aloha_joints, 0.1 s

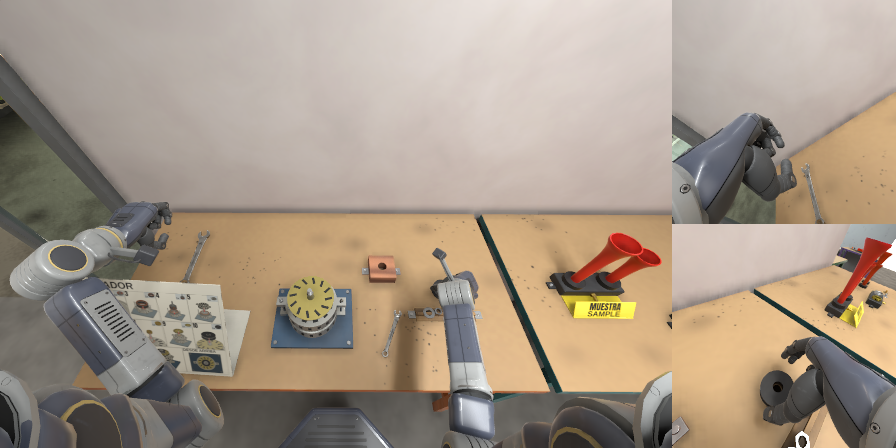R joints 8 3 4 77 -29 -46 80, 502 -342 59, 37 14 -92, 35 -94 0, 80, tips 15 0 124, 24 94 125, 6 94 125, -10 40 66, -21 39 59. L joints 31 17 11 110 35 -78 -35, 492 385 331, 40 -1 -92, -92 1 -40, 9, tips 17 -30 106, 18 -64 108, 7 -44 74, -10 -40 66, -21 -39 60. Torso joints 803. Base. Head 0 50. Camera 111 1 810, 64 0 -77, 0 -100 0
[0.543, 0.291, 0.194, 1.928, 0.610, -1.367, -0.610, 0.10, 0.017, -0.030, 0.106, 0.018, -0.064, 0.108, 0.007, -0.044, 0.074, -0.010, -0.040, 0.066, -0.021, -0.039, 0.060, 0.141, 0.059, 0.063, 1.349, -0.502, -0.799, 1.391, 0.83, 0.015, 0.000, 0.124, 0.024, 0.094, 0.125, 0.006, 0.094, 0.125, -0.010, 0.040, 0.066, -0.021, 0.039, 0.059, 0.803, 0.000, 0.000, 0.000, 0.001, 0.871]

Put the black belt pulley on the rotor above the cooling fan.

[0.551, 0.299, 0.199, 1.919, 0.615, -1.364, -0.620, 0.10, 0.017, -0.030, 0.106, 0.018, -0.064, 0.108, 0.007, -0.044, 0.074, -0.010, -0.040, 0.066, -0.021, -0.040, 0.060, 0.141, 0.061, 0.064, 1.334, -0.518, -0.790, 1.412, 0.83, 0.015, -0.001, 0.124, 0.024, 0.094, 0.125, 0.006, 0.094, 0.125, -0.010, 0.040, 0.066, -0.021, 0.039, 0.060, 0.803, 0.000, 0.000, 0.000, 0.001, 0.871]
